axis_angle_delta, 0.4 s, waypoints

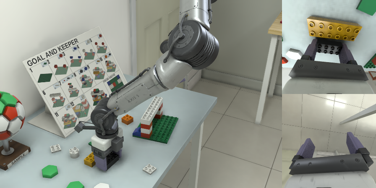R -101 -195 684, -37 36 -85, 37 90 22, 94. L 343 459 769, 0 0 -100, -71 -70 0, 63. Base. Camera 393 1302 1492, -16 -85 -50, -98 19 -1

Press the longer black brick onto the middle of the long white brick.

right position: 0.0 0.0 0.0
left position: 0.0 0.0 0.8; gripper: 5.3
base: 0.0 0.0 0.0
